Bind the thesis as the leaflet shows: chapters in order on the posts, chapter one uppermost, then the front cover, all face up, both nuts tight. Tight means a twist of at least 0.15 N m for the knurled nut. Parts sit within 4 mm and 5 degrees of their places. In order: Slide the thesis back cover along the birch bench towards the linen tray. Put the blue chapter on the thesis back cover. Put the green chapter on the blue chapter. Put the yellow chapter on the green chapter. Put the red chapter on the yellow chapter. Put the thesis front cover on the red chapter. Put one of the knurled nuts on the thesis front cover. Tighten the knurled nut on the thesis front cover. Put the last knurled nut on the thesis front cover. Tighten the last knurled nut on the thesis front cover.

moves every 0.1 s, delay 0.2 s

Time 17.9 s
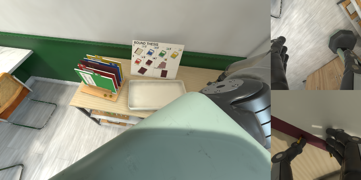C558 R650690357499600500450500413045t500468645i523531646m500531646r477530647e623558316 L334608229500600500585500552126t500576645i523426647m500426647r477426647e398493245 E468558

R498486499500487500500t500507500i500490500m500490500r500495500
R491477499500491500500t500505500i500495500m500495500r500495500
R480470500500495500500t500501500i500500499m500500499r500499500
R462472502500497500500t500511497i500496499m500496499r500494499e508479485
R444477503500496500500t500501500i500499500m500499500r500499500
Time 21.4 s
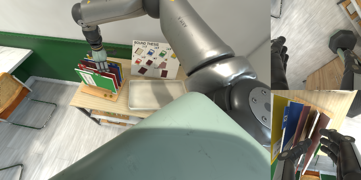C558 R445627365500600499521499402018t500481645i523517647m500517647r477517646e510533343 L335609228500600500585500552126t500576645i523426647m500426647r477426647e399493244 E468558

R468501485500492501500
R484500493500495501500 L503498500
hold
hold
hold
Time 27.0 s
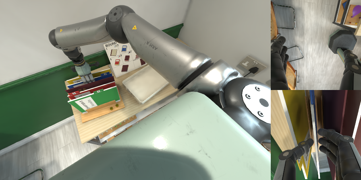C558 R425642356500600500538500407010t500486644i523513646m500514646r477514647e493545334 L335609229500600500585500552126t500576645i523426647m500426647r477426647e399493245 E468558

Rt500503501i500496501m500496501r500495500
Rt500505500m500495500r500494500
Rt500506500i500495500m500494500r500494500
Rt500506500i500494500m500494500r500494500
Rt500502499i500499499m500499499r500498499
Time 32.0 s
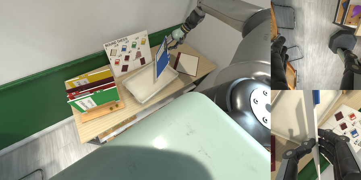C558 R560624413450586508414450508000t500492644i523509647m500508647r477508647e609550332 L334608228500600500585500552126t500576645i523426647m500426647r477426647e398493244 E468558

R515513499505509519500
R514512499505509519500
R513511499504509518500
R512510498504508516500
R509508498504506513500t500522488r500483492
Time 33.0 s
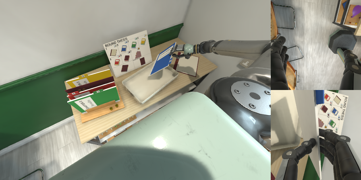C558 R572635414419549533455413519000t500493643i523509647m500509647r477509647e620557319 L334608228500600500585500552126t500576645i523426647m500426647r477426647e398493244 E468558

hold
B500499500
B500494500
B500484500
B499473500
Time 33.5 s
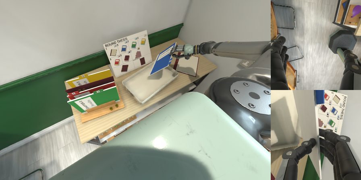C558 R572635414419548534456412519000t500493643i523509647m500509647r477509647e621557319 L334608228500600500585500552126t500576645i523426647m500426647r477426647e398493244 E468558

Rt500521489i500484492m500483492r500482491 B499464500
B499456500
B499449500
B498444500
B498441500
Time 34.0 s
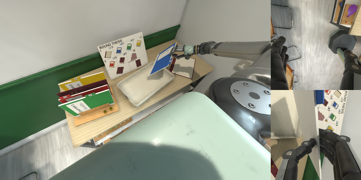C558 R572635414419548534456412519000t500493643i523509647m500509647r477509647e624557321 L334608229500600500585500552126t500576645i523426647m500426647r477426647e401493246 E468558

B499440500
B499441500
B498443500
B498448500
B499454500
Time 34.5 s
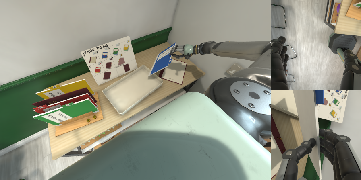C558 R572635414419548534456412519000t500493644i523509647m500509647r477509647e620557319 L334608228500600500585500552126t500576645i523426647m500426647r477426647e398493244 E468558

B499462500
B499471500
B500481500
B500491500
Rt500520489m500483491r500482490
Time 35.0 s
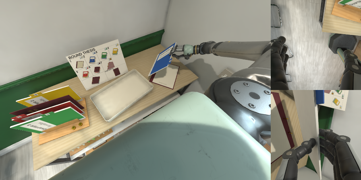C559 R571636414419548534456412519000t500493644i523509647m500509647r477509647e619557318 L333608228499600500585501552126t500576645i523426647m500426647r477426647e396493243 E468558

hold
hold
hold
hold
hold
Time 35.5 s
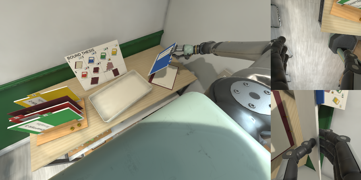C558 R572635414419548534456412519000t500492644i523509647m500509647r477509647e621557319 L334609228500600500585500552126t500576645i523426647m500426647r477426647e398493244 E468558

hold
hold
R501503497
R503511497
R505517497t500520490i500483492
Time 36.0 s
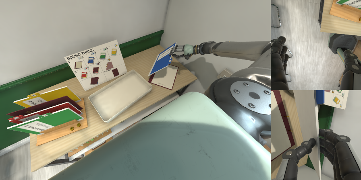C558 R572635414419548534456412519000t500492644i523509647m500509647r477509647e620557319 L334608228500600500585500552126t500576645i523426647m500426647r477426647e398493244 E468558

R505518497501500500500
R505517496
R505514496501500499500
R506510495500500498500
R507506494499500497500
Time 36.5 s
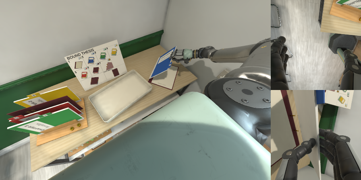C558 R575646413419548534455413519000t500492644i523509647m500509647r477508647e615562325 L334608228500600500585500552126t500576645i523426647m500426647r477426647e398493244 E468558

R508506494498500495500
R509507494497501493500
R510508494496501492500
R510509494496500492500
R508508495497500493500
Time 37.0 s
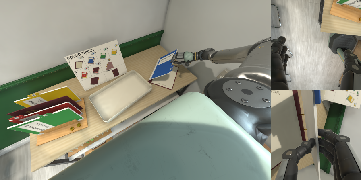C558 R579651411425557533447418522000t500491644i523508647m500508646r477508646e617560323 L334608228500600500585500552126t500576645i523426647m500426647r477426647e398493244 E468558

R505507496497500494500
R504507497497500494500
R504506497498500494500t500523488i500486493m500485493r500485492
R503505497498500495500
R503506497498500495500
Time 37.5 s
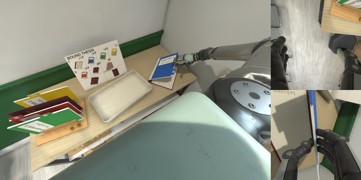C558 R583657410432568529438426526000t500490645i523507646m500507646r477507646e617559324 L334608228500600500585500552126t500576645i523426647m500426647r477426647e398493244 E468558

R502505498498500496500e497503503
R501504498499500497500e498504502
R501503498499501498500e499503501
Rt500525487i500487494m500487494r500486494
R499499499500500499500
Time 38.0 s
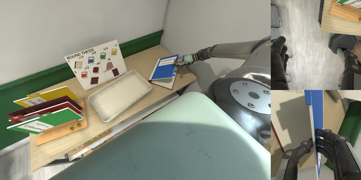C558 R585660409437573527433431528000t500490646i523507646m500507646r477506645e616559324 L334608228500600500585500552126t500576645i523426647m500426647r477426647e398493244 E468558

hold
hold
R500504499500500498500t500520490i500491496m500490496r500490496
R501510498499500497500t500507498i500497499m500497499r500496499
R503515497498500496500t500499500i500501500m500501500r500501500
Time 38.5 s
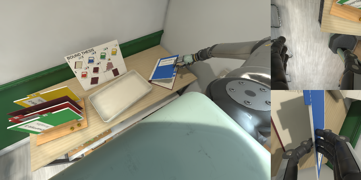C558 R585660409438574527432432529000t500489646i523507646m500507646r477506646e616559324 L334608229500600500585500552126t500576645i523426647m500426647r477426647e398493244 E468558

R505519497498500495500
R505521496498500495500i500501500m500501500r500501500
R505522496498500495500t500501499i500501500m500501500r500501500
R504522497499500495500t500500498i500503500m500503500r500503500
R502522498499500495500t500497498i500508500m500508500r500508500
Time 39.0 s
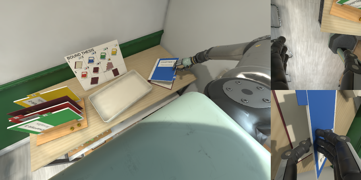C558 R587670408443579524428438531005t500485647i523508646m500508646r477508646e613562328 L334608229500600500585500552126t500576645i523426647m500426647r477426647e398493244 E468558

R501521498498500496500t500495497i500513500m500514500r500513500
R501519499498500496500t500491497i500514500m500514500r500514500
R501515498499500496500t500491498i500508501m500508501r500508501
R501512498500500497500t500493498
R503510498500500497500
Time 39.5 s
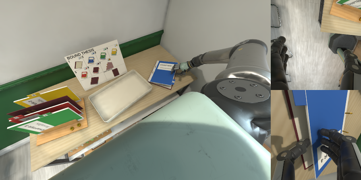C558 R589683407450584521423446533028t500476645i523522646m500522646r477521646e606570332 L334608228500600500585500552126t500576645i523426647m500426647r477426647e398493244 E468558

R503508497499500498500t500500499
R507504496t500503501
R509500495499501498500
R511494495498501495500
R510485495497499491500t500502501
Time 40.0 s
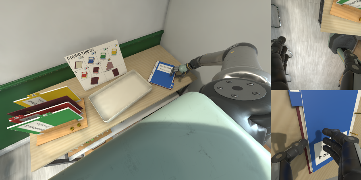C558 R592688406453586520421449534033t500473644i523523647m500523647r477523647e605572333 L334608228500600500585500552126t500576645i523426647m500426647r477426647e398493244 E468558

R503472498496494488500e503476502
R494460500496488486500e500476505
R486451503496480485500e491478511
R481448504496472486500e481480518
R471455498497471489500
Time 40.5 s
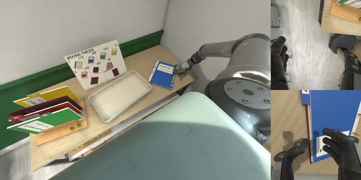C558 R594678405468594512411465528031t500475645i523523647m500523647r477523647e607563333 L334608228500600500585500552126t500576645i523426647m500426647r477426647e398493244 E468558

R462463491499473491500
R453474480500475494500
R445483471500477497500
R441487467501479498500
R440487468501480499500
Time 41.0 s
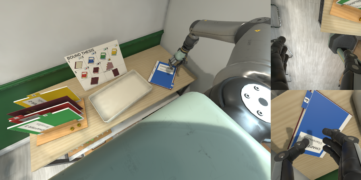C558 R574656400485599498404485477030t500475645i523523647m500523647r477523647e604552336 L334608228500600500585500552126t500576645i523426647m500426647r477426647e398493244 E468558

R440488469501480499500e487493509
R441488469501480499500e483490513
R441487469501479499500e479492515
R442488469501480500500e473491517
R441487468501480500500
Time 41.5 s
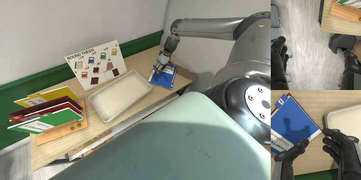C558 R542650383489599495420488441030t500475645i523523647m500523647r477523647e598549341 L334609228500600500585500552126t500576645i523426647m500426647r477426647e398494244 E468558

R441487469502480499500
R442489468502479499500
R442488469501480499500e451488518
R442488469501480499500e445484516
R441487468501479499500e440483512 L501499499
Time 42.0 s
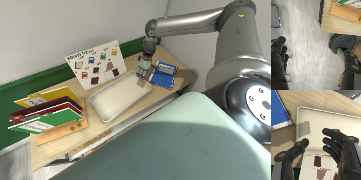C558 R509644366493600495449492414030t500475645i523523647m500523647r477523647e577543351 L334609228500600500585500552126t500576645i523426647m500426647r477426647e399493244 E468558

R442488469502480499500
R443488469502480499500
R441487468501480500500
R442488468501480500500e436490493
R443488469502480499500
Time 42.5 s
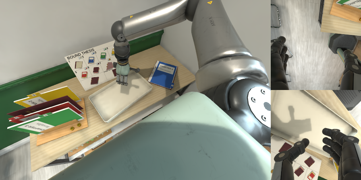C558 R477637349497600496485496401030t500475645i523523647m500523647r477523647e544536354 L335608228500600500585500552126t500576645i523426647m500426647r477426647e399493244 E468558

R442487469502480499500
R443488469502480500500
R444488470502480500500
R455490475501483500500e452493472
R467492482501488500500
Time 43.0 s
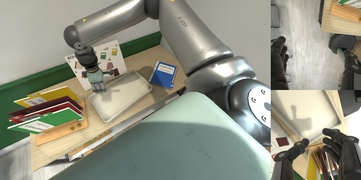C558 R448631333500600498520498402030t500475645i523523647m500523647r477523647e516532346 L335609228500600500585500552126t500576645i523426647m500426647r477426647e399493244 E468558

R484495491501494500500
R497498497500498501500
hold
R502499501
hold
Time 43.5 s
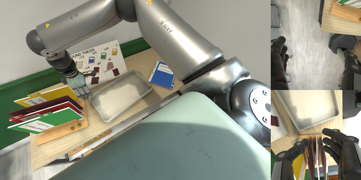C558 R433628325501600500539499408030t500475645i523523647m500523647r477523647e501530337 L335608229500600500585500552126t500576645i523426647m500426647r477426647e400493245 E468558

B500505500
B500513500
B500524500
B501533501
B501542501
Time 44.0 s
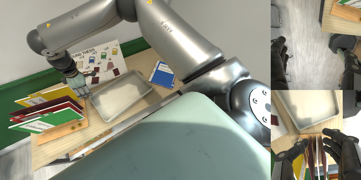C559 R432628325500600499538499408030t500475645i523523647m500523647r477523647e498529335 L334608228499600500585501552126t500576645i523426647m500426647r477426647e397493243 E468558

R498500497 B501548501
B501553501
B501556501
B501557502
B501556502
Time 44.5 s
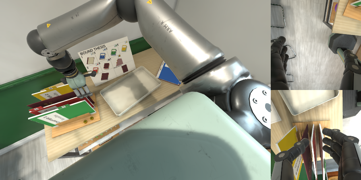C558 R432628325500600500538499408030t500475645i523523647m500523647r477523647e498530335 L335609228500600500585500552126t500576645i523426647m500426647r477426647e397493243 E468558

B500553501
B500548501
B501543501
B501535501
B500525501
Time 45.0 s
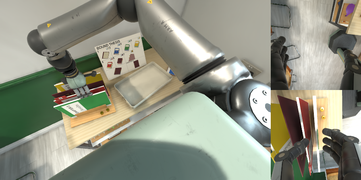C558 R433628325501600500538500408030t500475645i523523647m500523647r477523647e500530336 L335609229500600500585500552126t500576645i523426647m500426647r477426647e399493244 E468558

B500515500
hold
hold
hold
hold
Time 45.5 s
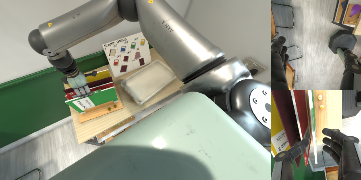C558 R433628326501600500538500408030t500475645i523523647m500523647r477523647e503530338 L336609229500600500585500552126t500576645i523426647m500426647r477426647e402493246 E468558

hold
hold
hold
hold
hold
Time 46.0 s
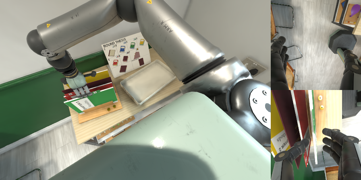C558 R432628325501600500538499408030t500475645i523523647m500523647r477523647e501530337 L335609228500600500585500552126t500576645i523426647m500426647r477426647e400493244 E468558

hold
R501504500t500502500i500498500m500498500r500498500
R500510501t500505500i500495500m500495500r500495500
R501516502t500505500i500495500m500495500r500495500
R502521503t500505500i500495500m500495500r500495500
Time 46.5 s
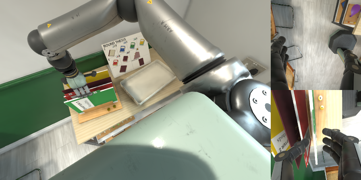C558 R432629325500600500538499408030t500476645i523523647m500523647r477523647e501530337 L335608228500600500585500552126t500576645i523426647m500426647r477426647e399493244 E468558

R502523503t500504499i500498499m500498499r500498499
R501521501t500512496i500494498m500494498r500494498
R502516500t500501500i500499500m500499500r500499500
R502511499t500506498i500496499m500497499r500496499
R501505499t500496502i500501501m500501501r500501501
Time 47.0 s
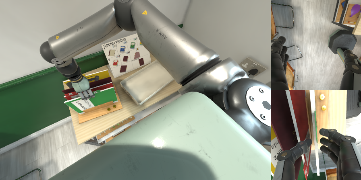C558 R432641326501600499538499408012t500486643i523515646m500515645r477515646e499538337 L335608228500600500585500552126t500576645i523426647m500426647r477426647e400493244 E468558

hold
Rr500502501
hold
Rt500501500i500499500m500499500r500499500
Rt500505500i500495500m500495500r500495500
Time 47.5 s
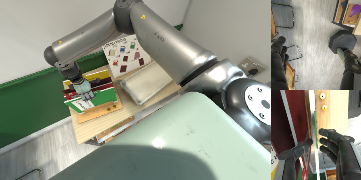C558 R432643326500600500538499408015t500483645i523515646m500516646r477515647e499539337 L335608228500600500585500552126t500576645i523426647m500426647r477426647e400493245 E468558

hold
Rt500505500i500495500m500495500r500495500
Rt500505500i500495500m500495500r500495500
Rt500501500i500499500m500495500r500495500
Rt500502499m500499499r500499499
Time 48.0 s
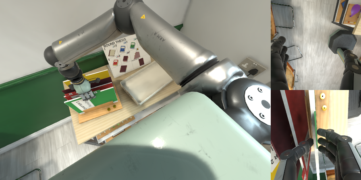C558 R432643326500600500538499408006t500487645i523511647m500511647r477511647e499539337 L335608228500600500585500552126t500576645i523426647m500426647r477426647e400493245 E468558

Rt500511494i500494497m500496497r500495497
Rt500522489i500489495m500491495r500490495
Rt500527485i500486494m500487494r500486494
Rt500525486i500486494
Rr500486494
Rm500487494
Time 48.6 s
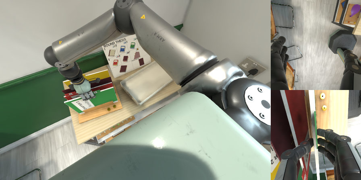C558 R432643326500600499538499408002t500490644i523510646m500509646r477509646e499539337 L335608228500600500585500552126t500576645i523426647m500426647r477426647e400493245 E468558

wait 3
R502497500
R502493500
R502487500
R506477501
R513467504
R528466510
R542472515e537479516
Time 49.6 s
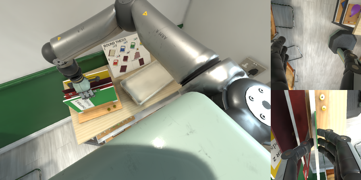C558 R434636327500600499538499408002t500490644i523510646m500509646r477509646e503534339 L335608228500600500585500552126t500576645i523426647m500426647r477426647e400493244 E468558

R553484521e546486519
R559493524e552492519
R562498524e554496516
R562497523e558497513
R563498523e558501509
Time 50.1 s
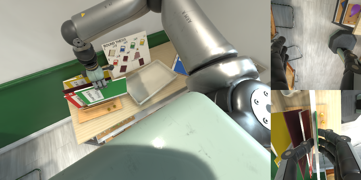C558 R459627338500600500538500408002t500490644i523510646m500509646r477509646e530526349 L335608228500600500585500552126t500576645i523426647m500426647r477426647e399493244 E468558

R562498523e558501504
R562498523e559503500
R561498524499502500500e557502495
R556498525498507500500
R548496527498513501500
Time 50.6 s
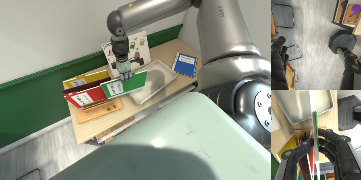C558 R492627351500600500538500408002t500490644i523510646m500509646r477509646e564527351 L335608228500600500585500552126t500576645i523426647m500426647r477426647e399493244 E468558

R540495529497521502500
R533494530496529502500
R530494531495532503500
R528493531495533503500
R529493531495534503500e517506493
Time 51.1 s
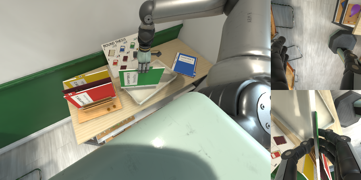C558 R515625367495600494501494400002t500490644i523510646m500509646r477509646e586533345 L334608228500600500585500552126t500576645i523426647m500426647r477426647e399493244 E468558

R529494530495533503500e515505493
R529494531495533503500e513506494
R529493531496534503500e511507495
R528492531496534504500e508505496
R529493530495533504500
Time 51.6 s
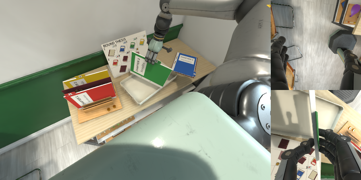C558 R530623385484598490442482421002t500490644i523510646m500510646r477509647e595537341 L335608228500600500585500552126t500576645i523426647m500426647r477426647e399493244 E468558

R529493530495533503500t500523487r500485493
R528493529495532503500
R527494528496531504500
R527496526496530506500
R524500519498524509500
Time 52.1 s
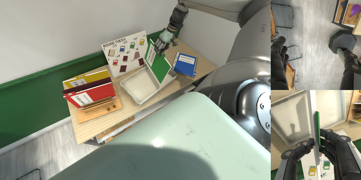C558 R546620403472596495408472472002t500490644i523510646m500510646r477509647e598540340 L334608228500600500585500552126t500576645i523426647m500426647r477426647e399493244 E468558

R521505511500518513500
R518509505503514516500
R517511501504511518500i500485492
R516512500505509519500
R515512501505509519500
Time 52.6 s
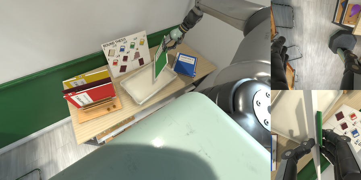C558 R557624412451587507413451509002t500490644i523510647m500510646r477509647e609548332 L334608228500600500585500552126t500576645i523426647m500426647r477426647e399493244 E468558

R515512501505509520500
R514512500505509519500t500522488i500484493m500486494r500484492
R514511499505509518500
R513510499504508517500
R510508499504506514500
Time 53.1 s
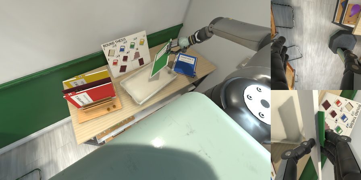C558 R564630414429567522435426517002t500491643i523510647m500510647r477510647e618555322 L334608228500600500585500552126t500576645i523426647m500426647r477426647e398493244 E468558

R506504498503504510500t500520489i500483491m500484492r500483491
R502501497502502506500
hold
hold
hold
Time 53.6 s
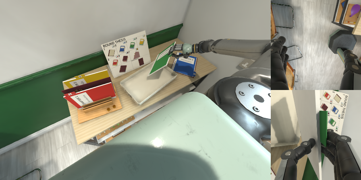C558 R569635415419549533455413519002t500491643i523511647m500511647r477510647e620557319 L334608228500600500585500552126t500576645i523426647m500426647r477426647e398493244 E468558

hold
hold
R499496498t500519491r500482491
R498495497
hold
hold
